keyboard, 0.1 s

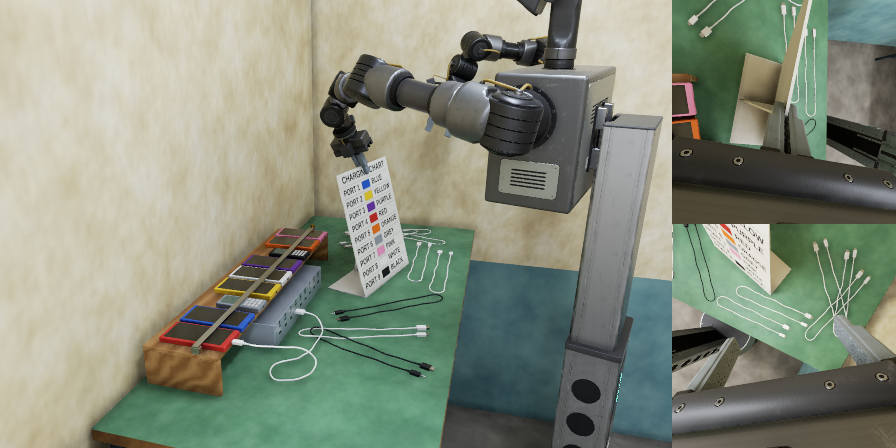R 333 309 1820, -35 93 -14, -37 0 93, 110. L 85 396 1638, 43 87 23, 82 -27 -50, 3. Base. Camera 732, 0 33 94, 100 0 0

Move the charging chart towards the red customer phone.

L> r7 x3
